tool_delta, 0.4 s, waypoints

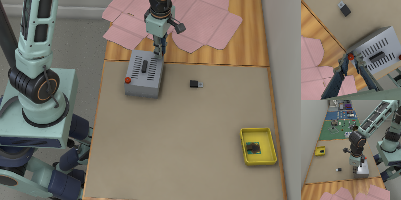R 24 1089 951, 1 100 0, -46 1 -89, 18. Base. Camera 1176, -1 82 57, 100 1 0

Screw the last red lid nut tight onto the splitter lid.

R500500504500500515492 B499500500
